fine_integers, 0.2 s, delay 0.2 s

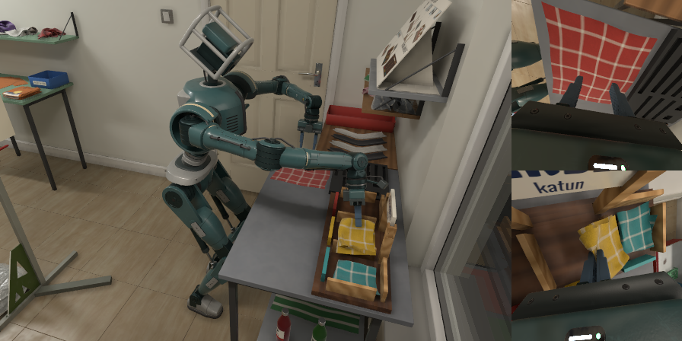R 647 -242 875, 22 -36 -91, -1 -93 37, 3. L 387 260 875, -1 -16 -99, 100 0 -1, 50. Base. Camera 570 -1210 1629, -24 82 -52, 96 30 2
64730,-24157,87510,27492,475,3029,274,38651,26000,87515,21371,21452,-1778,4993,0,0,0

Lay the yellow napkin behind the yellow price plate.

64727,-22316,85176,26967,543,2969,0,38648,25997,87517,21370,21452,-1780,4993,1,6,1
